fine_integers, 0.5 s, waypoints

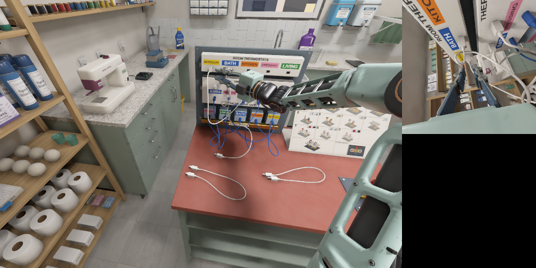R 710 185 371, 66 76 0, 0 0 -100, 23. Base. Camera 4 149 636, 76 13 -64, 17 -99 0
71037,18512,37105,-14999,5627,-5565,2309,0,0,0

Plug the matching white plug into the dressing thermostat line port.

59261,7815,36854,-15854,4600,-6088,2310,9,6,1
